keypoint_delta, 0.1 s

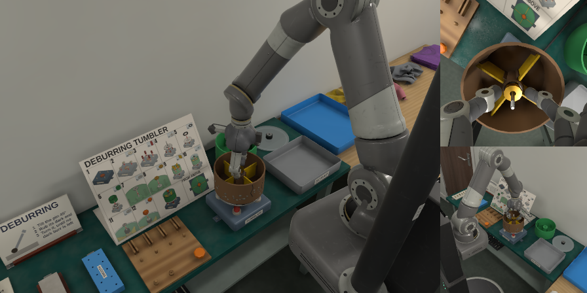R 59 817 881, 0 100 0, 30 0 95, 40, tips 0 -33 176, 30 125 157, 0 30 178, -30 125 157. Base. Camera 1812, 0 64 77, 100 1 0

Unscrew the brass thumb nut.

R499500499474500511527500489t500500500i500499500m500500500r500500500 B500500500
